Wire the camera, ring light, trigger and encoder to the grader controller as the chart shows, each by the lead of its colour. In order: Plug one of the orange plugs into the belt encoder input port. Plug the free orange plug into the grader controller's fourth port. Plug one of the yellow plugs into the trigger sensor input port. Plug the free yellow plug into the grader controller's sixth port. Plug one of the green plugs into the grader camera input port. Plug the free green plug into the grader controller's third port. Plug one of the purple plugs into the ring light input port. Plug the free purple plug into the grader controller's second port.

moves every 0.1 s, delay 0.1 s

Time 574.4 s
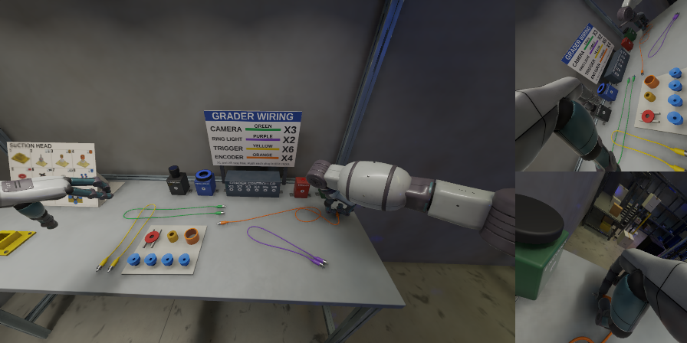C535 R593646384502600501598498479000t520542632i528569636m509556578e634564305 L372591340494592539427522436119t521514652i530370654m506370654e355615218

R499506500
R500505500
R500506500
R500505500
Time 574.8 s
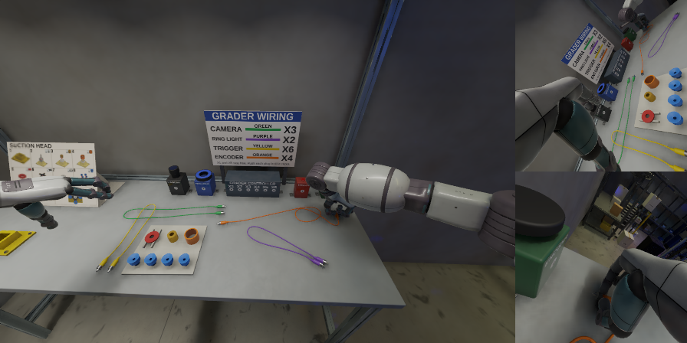C535 R593648384502600501598498479000t520542632i528569636m509556578e634566305 L372591340494592539427522436119t521514652i530370654m506370654e355615218

R500505500
R500500500t502506498i501493496
hold
R501500500
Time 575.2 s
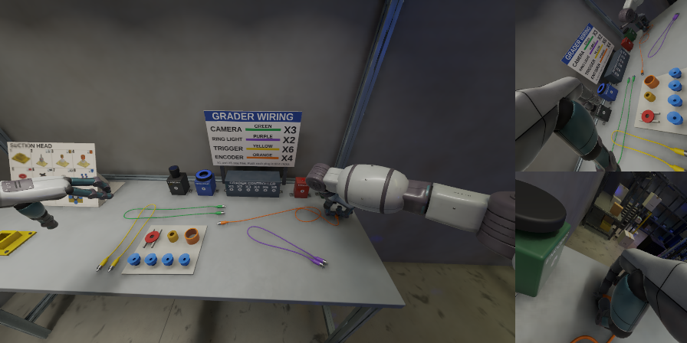C535 R593649384502600501598498479000t520542632i528569635m509556578e634566305 L372591340494592539427522436119t521514652i530370654m506370654e355615218

hold
hold
hold
Rt501504499i501495498
